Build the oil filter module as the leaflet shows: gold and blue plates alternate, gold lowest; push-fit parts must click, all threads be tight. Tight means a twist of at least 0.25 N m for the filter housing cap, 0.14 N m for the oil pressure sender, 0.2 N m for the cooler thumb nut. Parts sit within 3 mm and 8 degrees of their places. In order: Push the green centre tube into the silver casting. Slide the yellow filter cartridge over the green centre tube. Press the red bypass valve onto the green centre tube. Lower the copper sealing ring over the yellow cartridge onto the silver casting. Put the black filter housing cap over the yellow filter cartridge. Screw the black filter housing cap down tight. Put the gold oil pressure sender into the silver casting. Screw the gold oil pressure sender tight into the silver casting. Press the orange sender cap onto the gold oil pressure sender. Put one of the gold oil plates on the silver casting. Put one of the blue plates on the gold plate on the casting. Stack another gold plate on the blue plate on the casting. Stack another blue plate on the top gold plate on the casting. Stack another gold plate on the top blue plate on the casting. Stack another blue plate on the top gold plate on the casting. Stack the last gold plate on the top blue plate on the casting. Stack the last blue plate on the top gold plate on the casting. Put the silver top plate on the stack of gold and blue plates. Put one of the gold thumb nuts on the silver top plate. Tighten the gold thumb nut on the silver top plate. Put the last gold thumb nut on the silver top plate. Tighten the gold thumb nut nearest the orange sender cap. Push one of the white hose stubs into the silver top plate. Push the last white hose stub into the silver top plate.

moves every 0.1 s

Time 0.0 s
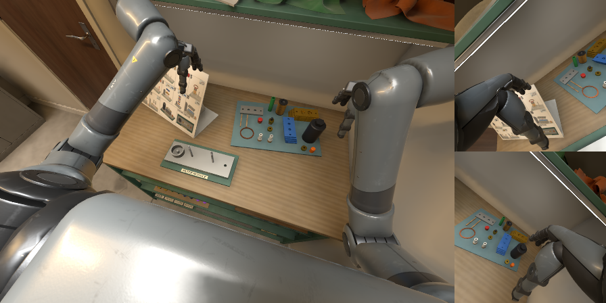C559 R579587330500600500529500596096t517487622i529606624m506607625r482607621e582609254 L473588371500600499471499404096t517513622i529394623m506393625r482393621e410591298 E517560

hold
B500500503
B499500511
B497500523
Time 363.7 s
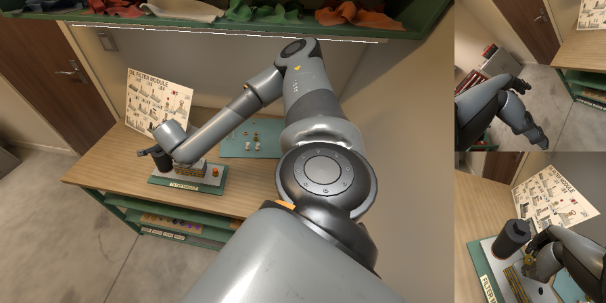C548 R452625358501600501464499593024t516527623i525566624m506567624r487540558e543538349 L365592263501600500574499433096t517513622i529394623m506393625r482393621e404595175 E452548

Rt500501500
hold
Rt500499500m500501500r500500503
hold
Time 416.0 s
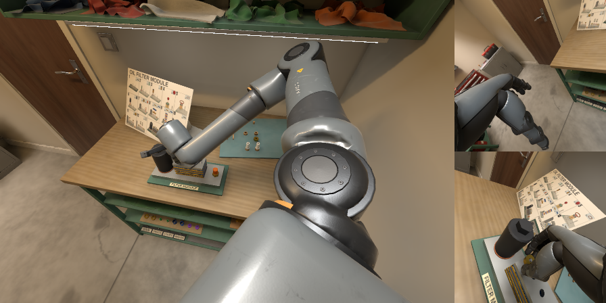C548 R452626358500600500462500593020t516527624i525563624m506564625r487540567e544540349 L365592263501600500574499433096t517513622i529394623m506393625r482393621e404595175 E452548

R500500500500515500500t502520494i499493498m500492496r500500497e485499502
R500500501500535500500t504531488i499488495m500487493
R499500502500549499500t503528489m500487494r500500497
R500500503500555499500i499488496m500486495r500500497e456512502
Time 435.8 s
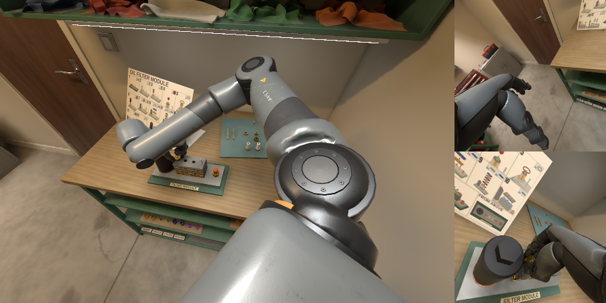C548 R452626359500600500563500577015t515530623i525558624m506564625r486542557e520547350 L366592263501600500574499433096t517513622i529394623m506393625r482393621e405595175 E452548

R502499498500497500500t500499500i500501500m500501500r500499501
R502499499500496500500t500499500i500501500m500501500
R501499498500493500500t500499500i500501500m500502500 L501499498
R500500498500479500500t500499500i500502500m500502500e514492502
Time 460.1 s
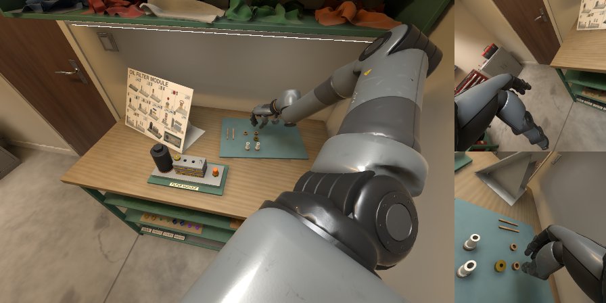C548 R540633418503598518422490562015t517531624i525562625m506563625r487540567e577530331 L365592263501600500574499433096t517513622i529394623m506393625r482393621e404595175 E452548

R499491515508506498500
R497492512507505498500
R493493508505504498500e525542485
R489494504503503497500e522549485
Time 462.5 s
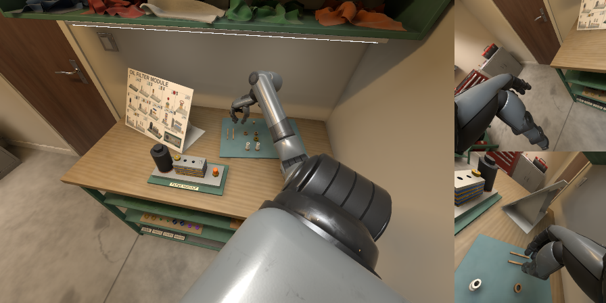C548 R517624412500600500406500535015t517531624i525563625m506563624r487540567e554603324 L365592263501600500574499433096t517513622i529394623m506393625r482393621e404595175 E452548

R513505498500504500500t500489500i501511500m500511500
R525511496500507500500t500484500i501515500m500515500
R535515494500510500500t500487500i501513500m500513500
R539518493500512500500
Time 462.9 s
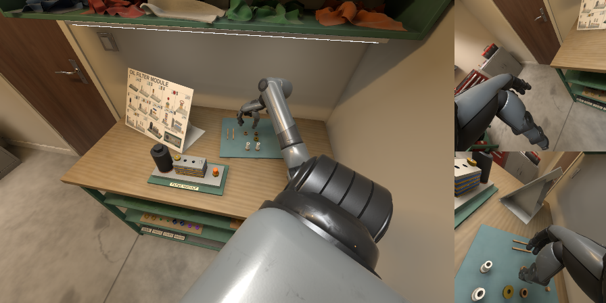C548 R528629410500600500411500546047t517515624i526579625m506579625r487540567e559606318 L365592263501600500574499433096t517513622i529394623m506393625r482393621e404595175 E452548

R537520494499512500500
R526519496499509500500
R515516497500506499500
R507510499500504499500
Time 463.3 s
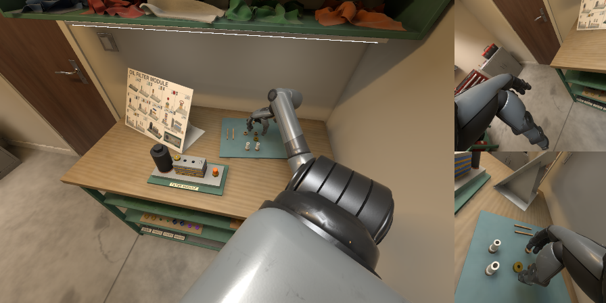C548 R539637408500600500418500557050t517514624i527580625m506581625r487540567e562609311 L365592263501600500574499433096t517513622i529394623m506393625r482393621e404595175 E452548

R502505500
hold
hold
hold
R500508499t500509500i499494500m500494500
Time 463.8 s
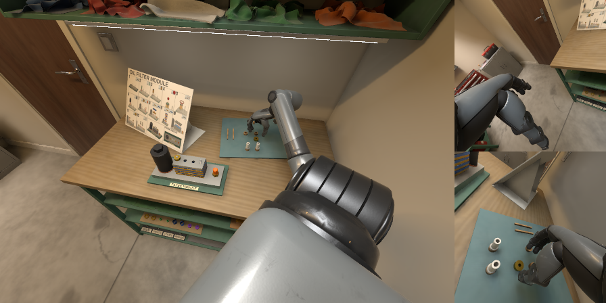C548 R539637408500600499418501558050t517514624i527580625m506581625r487540567e562609311 L365592263501600500574499433096t517513622i529394623m506393625r482393621e404595175 E452548

R500516498t500514500i499489500m500489500
R501522498t500514500i499487500m500488500
R501522499501500500500t500505500i499488500m500488500
R500517499t500504500i499493500m500495500
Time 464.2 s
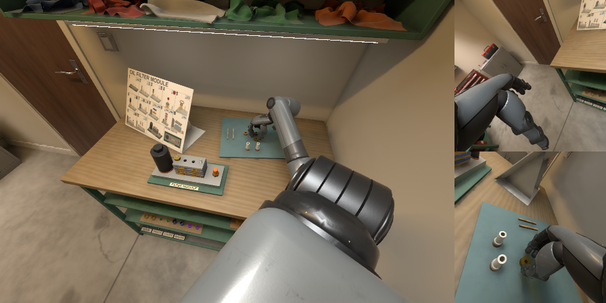C548 R539646407500600500418500558023t517527624i525567625m506567625r487540567e562611309 L365592263501600500574499433096t517513622i529394623m506393625r482393621e404595175 E452548

R500511499t500501500i500498500m500498500
R500505500t500508498i500496499m500498499r500500499
Rt501513496i500494498m500495498r500500497
Rt501509497i500495498m500496498
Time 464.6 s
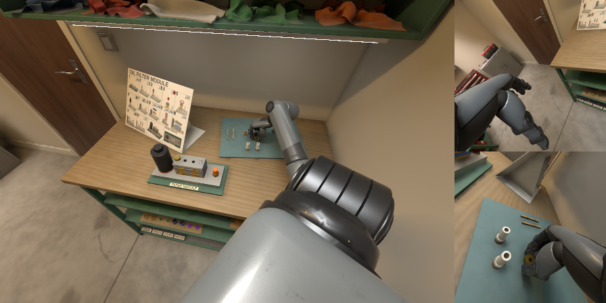C548 R539649407500600500418500558017t517530623i525563625m506565624r487540566e561611308 L365592263501600500574499433096t517513622i529394623m506393625r482393621e404595175 E452548

Rt501508498i500494498m500495498r500500497
Rt501508498r500500497
Rt501512497i499493498m500494498r500500497
R500498500r500500497
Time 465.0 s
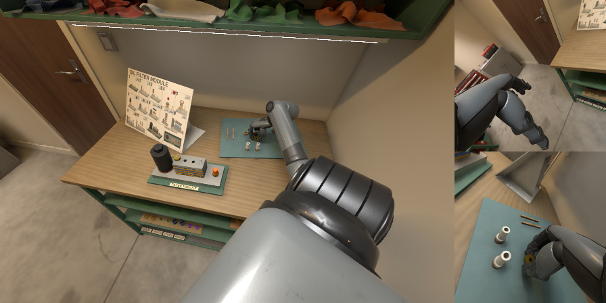C548 R539649407500600500418500558017t517530623i525562624m506564624r487540562e561611308 L365592263501600500574499433096t517513622i529394623m506393625r482393621e404595175 E452548

R500493499r500500497
R498487498t502512497
R490479492r500501497
R481473484
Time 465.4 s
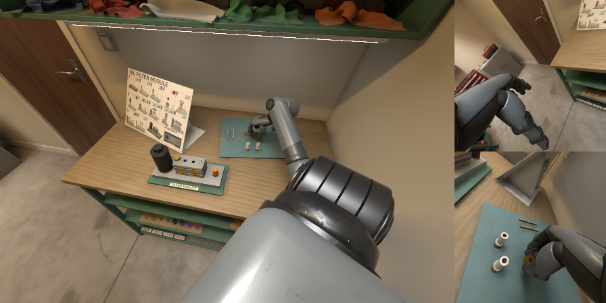C548 R537643406500600500418500558016t517530623i525562624m506564624r487541559e562611307 L365592263501600500574499433096t517513622i529394623m506393625r482393621e404595175 E452548

R473473476e494509487
R466476471r500501499
R463480468
R462483468
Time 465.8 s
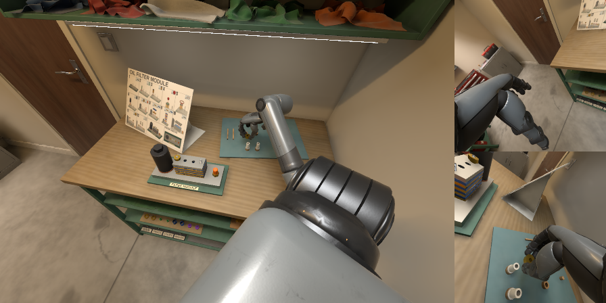C548 R523633394501600501418500558016t517530623i525562624m506564624r487542557e559615301 L365592263501600500574499433096t517513622i529394623m506393625r482393621e404595175 E452548

R462484468
R461484468
R461485467t501511498i500495499r500501500
R461485467e486507490
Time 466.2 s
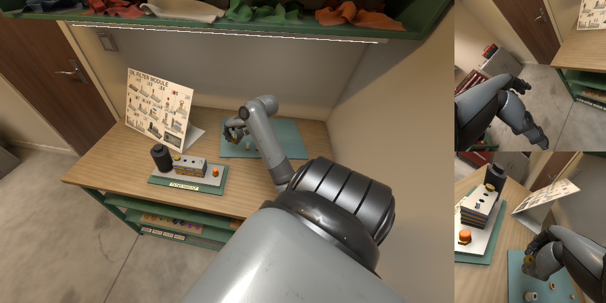C548 R506626380501600501418500558017t517530624i525562624m506564624r486542557e556619295 L365592263501600500574499433096t517513622i529394623m506393625r482393621e404595175 E452548

R462484468t501510497m500495499
R461484468t501508498i500495499m500496499
R461486468t501506498i500497499m500497499
R462487468t501504499m500498499r500499501
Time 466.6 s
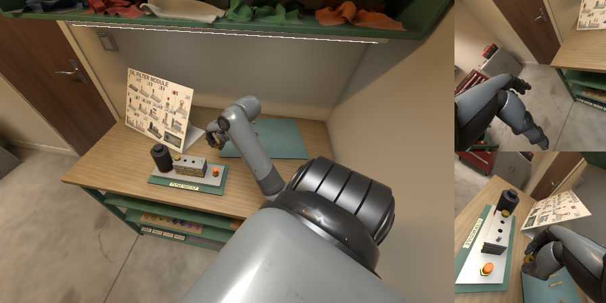C548 R490619366501600501418500558017t517530624i525563625m506565624r486543557e550621292 L365592263501600500574499433096t517513622i529394623m506393625r482393621e404595175 E452548

R466490470t501503499i500498499r500499502
R471493475t501504499r500499503
R479500483t501507498i500497499m500497499
R488506490499500501500t501510498i500495499m500496499r500500499
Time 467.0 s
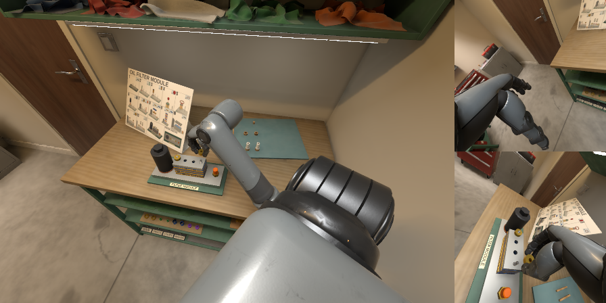C548 R477617356501600501418500558018t517530624i525563624m506565624r487542559e546622292 L365592263501600500574499433096t517513622i529394623m506393625r482393621e404595175 E452548

R495507496t501512497i500494499m500495498
Rm500494498r500501498
R500501500t501510497m500495498
Rt501508498i500495499m500496499r500501499
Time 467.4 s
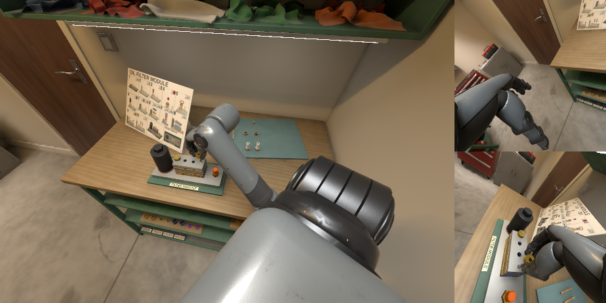C548 R475619354500600500418500558017t517531624i525563625m506564624r487542557e546622290 L365592263501600500574499433096t517513622i529394623m506393625r482393621e404595175 E452548

Rt501507498i500496499m500497499
Rt501506499
Rt500504499i500497499m500498499r500499501
R502502497r500499502
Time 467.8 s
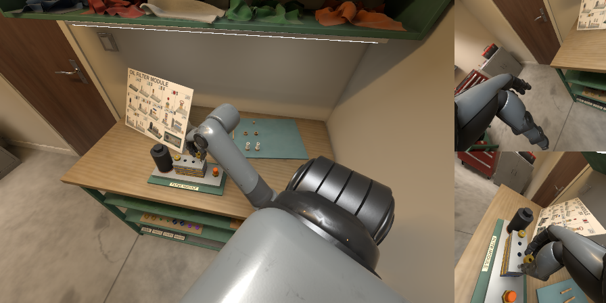C548 R475619354500600500418500558017t517530624i525562625m506565624r486543557e546622290 L365592263501600500574499433096t517513622i529394623m506393625r482393621e404595175 E452548

R503505495i500498499
R503506496r500499502
R501505499t501506499m500497499
R500504501t501508498i500496499m500496499
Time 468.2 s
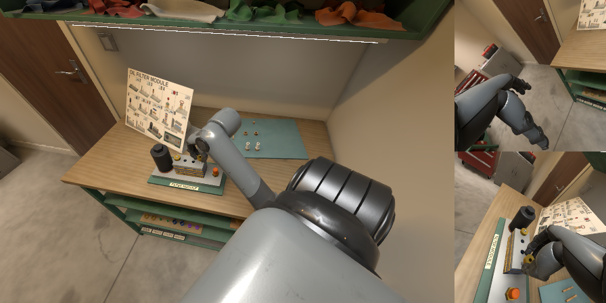C548 R476621353500600500418500558018t517530624i525563625m506565624r487541559e547622288 L365592263501600500574499433096t517513622i529394623m506393625r482393621e404595175 E452548

R500504501t501509498r500501498
hold
R501501499t501508498r500501498
R501501498t501507498
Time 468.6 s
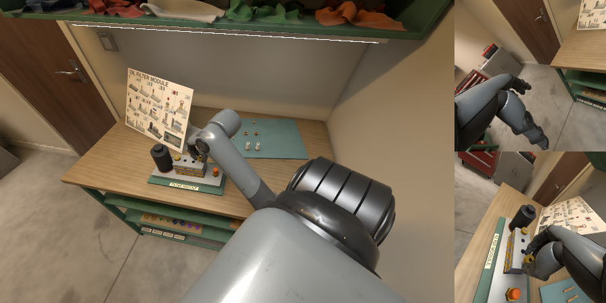C548 R477622353500600500418500558017t517530624i525563625m506565625r487542558e548622287 L365592263501600500574499433096t517513622i529394623m506393625r482393621e404595175 E452548

R499501498t501506498
R499500500
R499501501
Rt501509498m500496498
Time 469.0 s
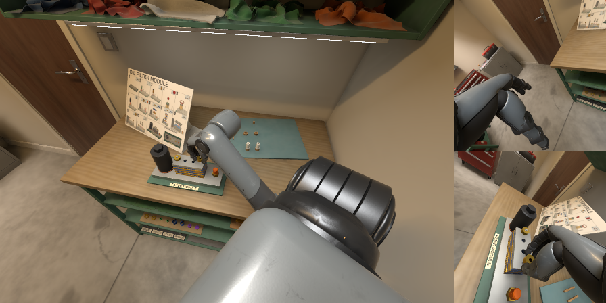C548 R476623353500600500418500558017t517530623i525562625m506564624r486543557e548622287 L365592263501600500574499433096t517513622i529394623m506393625r482393621e404595175 E452548

R501502500t501511498i500495499m500495498
Rt501511497r500500499
Ri500494498
Rt501509498i500495499
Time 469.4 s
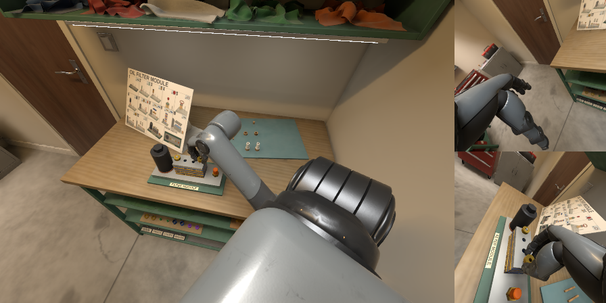C548 R476623353500600500418500558016t517530623i525562625m506564624r486543557e548622286 L365592263501600500574499433096t517513622i529394623m506393625r482393621e404595175 E452548

Rt501507499i500496499m500496499
hold
R500501500t501507498i500497499m500497499
R500504500t501505499i500498499m500498499r500500501
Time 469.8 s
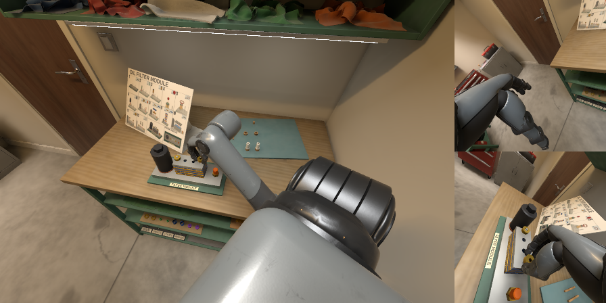C548 R476623353500600500418500558017t517530624i525562625m506564625r486543556e548622286 L365592263501600500574499433096t517513622i529394623m506393625r482393621e404595175 E452548

R500505500t500504499r500499502
R500504500t500503499m500499499r500499503
R500503500m500498499r500499503
Rt500505499
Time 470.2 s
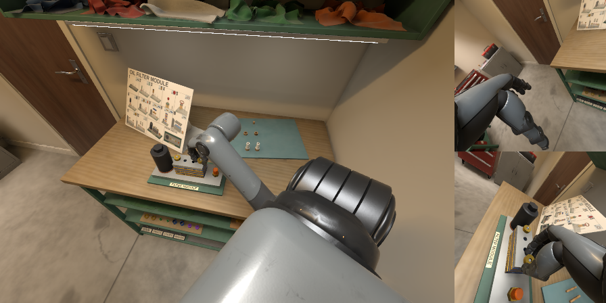C548 R476625353500600500418500558018t517529624i525563625m506565624r487541559e549622285 L365592263501600500574499433096t517513622i529394623m506393625r482393621e404595175 E452548

Rt501509498i500496499m500496499
Rt501512497i500495498m500495498r500501499
Rr500501498
Rt501511497i500495499m500495498r500501497e507498504
R500500500e522493514
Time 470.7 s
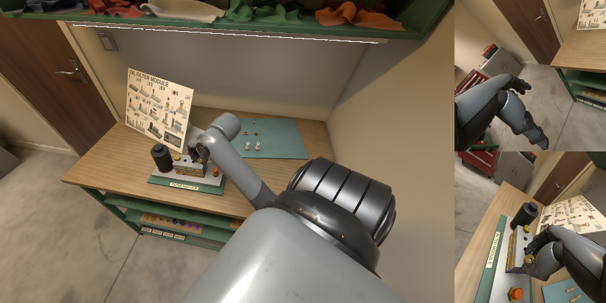C548 R476625353500600500418500558016t517530623i525562624m506564624r487542558e550622286 L365592263501600500574499433096t517513622i529394623m506393625r482393621e404595175 E452548

Rt501512496i500494498m500494498e533487522
R500500500500500500500i500494498e535483524
Rt501511497m500495498e533480525
Rt501512497m500494498e532477525
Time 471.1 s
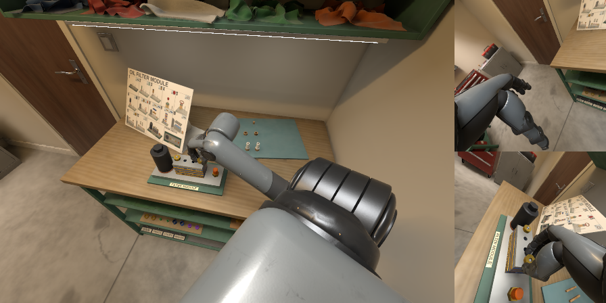C548 R476625353500600500418500558016t517530623i525562624m506564624r486542557e564615296 L365592263501600500574499433096t517513622i529394623m506393625r482393621e404595175 E452548

R500500500t501514496i500494498e530474525
Re528472524
Re525469524
Rt501513497e522467524
